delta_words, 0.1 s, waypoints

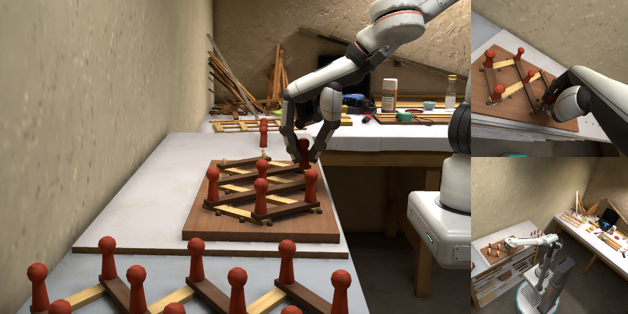R 137 261 1035, -5 100 5, -95 -7 31, 0, tips 21 56 176, 35 83 178, 8 72 176, -14 61 79, -31 59 72. Base. Camera 363, 0 25 97, 100 1 0

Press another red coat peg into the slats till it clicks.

R right 1 down 4 near 9 tipnear 1 tipright 1t503521492i495480492m500497499r499500500l501500500 B500500500
